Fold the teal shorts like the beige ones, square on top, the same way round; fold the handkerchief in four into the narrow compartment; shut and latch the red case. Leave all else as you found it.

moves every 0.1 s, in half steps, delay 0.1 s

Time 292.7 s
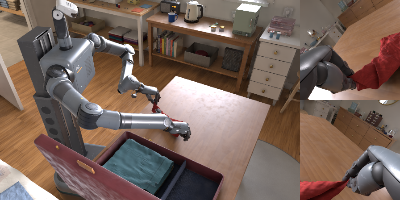C538 R540747485526595520597474496000t512546621i524548624m506553628r487548621e435669437 L502747554524597504404524486000t514459624i524450625m506449624r487452621e455703639

R475518485 L475518485500500498500e500512488
R475518485 L475516485e498514487
R474516487500500500500 L474516487
R474514487500502500500 L474516487
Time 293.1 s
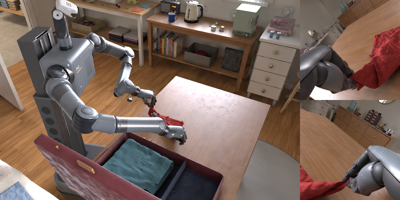C538 R535751482526595520597474495000t512546621i524548624m506553628r487548621e430671434 L496751551525597504404525486000t514459624i524450625m506449624r487452621e455706636

R480510490 L480512490498500498500
R485508493 L486506491
R493504496 L493502494500500500500
L498502500
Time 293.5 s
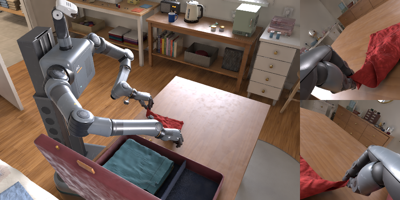C538 R531753480526594519596474495000t512546621i524548624m506553628r487548621e427672432 L493753549526597504405526485000t514459624i524450625m506449624r487452621e454709634

hold
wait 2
L500506500t504484495i499508497m500503499r500499500
L500512500t503497498i500497500m500494500r499491501
L498510500t503514500i501484502m500482501r498479501
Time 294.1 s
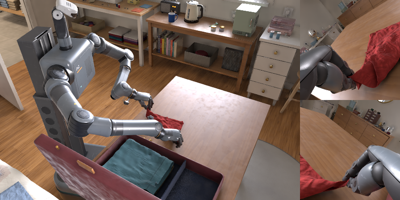C538 R531753480526594519596474495000t512546621i524548624m506553628r487548621e428672432 L493754549526597504405526485000t514460625i524450625m506449624r487451621e454709634

L498506500t503519499i502476500m500477500r498476500
L500504500t502521499i502479499m500484500r499484500
Lt500512499i501486498m500492499r499491499
Li501495500m500498500
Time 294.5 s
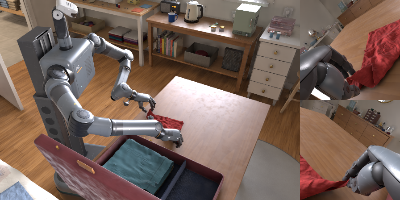C538 R531753480526594519596474495000t512546621i524548624m506553628r487548621e428672432 L493755549526597504405526486031t517476624i526430625m506427625r485428621e453709634

Li500499500m500499500
hold
hold
hold
L501492504
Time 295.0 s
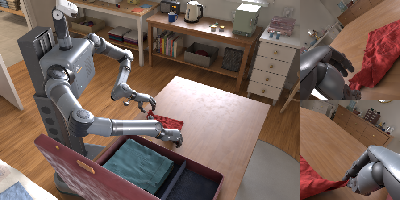C538 R531753480526594519596474495000t512546621i524548624m506553628r487548621e428672432 L493756549526597504404526485040t517482623i526425625m506425625r485425621e453709634

L503484507500502502500
L504474511499504504500
L505468513499506504500e506474522
L505468513499506504500
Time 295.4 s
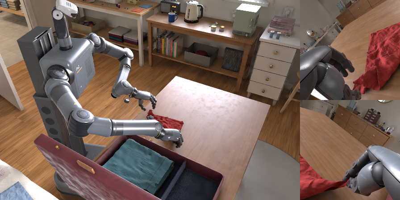C538 R531753480526594520596474495000t512546621i524548624m506553628r487548621e428672432 L494751551524597503404524488040t517482623i526425625m506425625r485425621e454706637

L506472511499506504500
L508474510501510504500
L511478506501514504500
L518480500501520506500
